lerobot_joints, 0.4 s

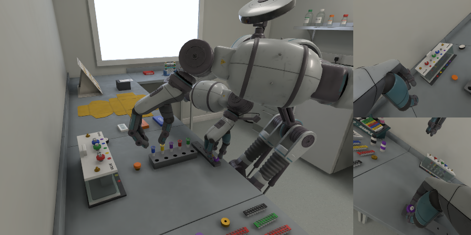R joints 99 -5 -95 118 35 -105 100, 420 307 38, 0 0 -100, 96 27 0, 11, tips 22 36 153, 23 80 155, 9 54 88. L joints 140 83 -103 110 78 -65 30, 684 489 246, 0 0 -100, -100 0 0, 26, tips 22 -35 153, 34 -81 155, 9 -81 155. Torso joints 428. Base. Camera 704 1020 544, -15 -90 -40, -99 16 1
{"right_j1.pos": 99.3, "right_j2.pos": -5.0, "right_j3.pos": -94.7, "right_j4.pos": 117.7, "right_j5.pos": 35.3, "right_j6.pos": -104.9, "right_j7.pos": 100.0, "right_grip.pos": 9, "right_thumb_x.pos": 21.5, "right_thumb_y.pos": 35.5, "right_thumb_z.pos": 152.8, "right_index_x.pos": 23.5, "right_index_y.pos": 79.6, "right_index_z.pos": 154.9, "right_middle_x.pos": 8.7, "right_middle_y.pos": 54.3, "right_middle_z.pos": 88.4, "left_j1.pos": 140.1, "left_j2.pos": 82.8, "left_j3.pos": -102.9, "left_j4.pos": 110.5, "left_j5.pos": 77.7, "left_j6.pos": -65.0, "left_j7.pos": 30.4, "left_grip.pos": 22, "left_thumb_x.pos": 21.7, "left_thumb_y.pos": -34.7, "left_thumb_z.pos": 152.9, "left_index_x.pos": 33.6, "left_index_y.pos": -81.2, "left_index_z.pos": 154.7, "left_middle_x.pos": 9.1, "left_middle_y.pos": -81.0, "left_middle_z.pos": 154.8, "t1.pos": 428.1, "forward.pos": 0.0, "left.pos": 0.0, "turn_left.pos": 0.0}

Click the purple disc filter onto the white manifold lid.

{"right_j1.pos": 103.2, "right_j2.pos": -1.5, "right_j3.pos": -88.9, "right_j4.pos": 115.3, "right_j5.pos": 39.7, "right_j6.pos": -102.1, "right_j7.pos": 93.7, "right_grip.pos": 0, "right_thumb_x.pos": 22.6, "right_thumb_y.pos": 47.4, "right_thumb_z.pos": 150.1, "right_index_x.pos": 24.5, "right_index_y.pos": 68.3, "right_index_z.pos": 152.0, "right_middle_x.pos": 8.8, "right_middle_y.pos": 54.4, "right_middle_z.pos": 81.6, "left_j1.pos": 140.0, "left_j2.pos": 82.8, "left_j3.pos": -103.0, "left_j4.pos": 110.4, "left_j5.pos": 77.7, "left_j6.pos": -64.9, "left_j7.pos": 30.4, "left_grip.pos": 22, "left_thumb_x.pos": 21.8, "left_thumb_y.pos": -34.7, "left_thumb_z.pos": 152.9, "left_index_x.pos": 33.6, "left_index_y.pos": -81.2, "left_index_z.pos": 154.7, "left_middle_x.pos": 9.1, "left_middle_y.pos": -81.0, "left_middle_z.pos": 154.8, "t1.pos": 429.1, "forward.pos": 0.0, "left.pos": 0.0, "turn_left.pos": 0.0}
